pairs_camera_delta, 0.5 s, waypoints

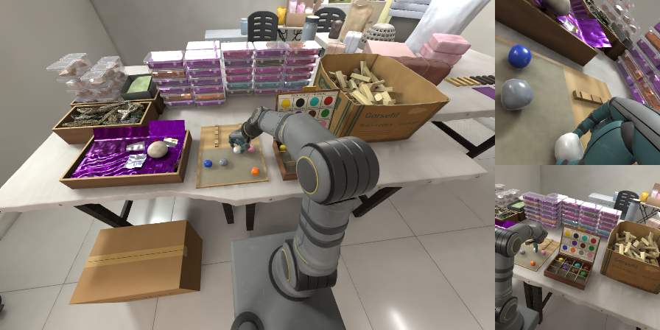R -42 -66 691, 0 63 78, -79 -48 38, 17, tips 13 19 104, 13 60 105, 5 36 57. Base. Camera 525, 0 -63 -78

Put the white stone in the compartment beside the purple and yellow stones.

position x=+55 y=-28 z=-54 grip=-15 thumb thumb_x=+0 thumb_y=+7 thumb_z=-1 index index_x=+1 index_y=-7 index_z=-1 middle middle_x=+0 middle_y=+0 middle_z=-3
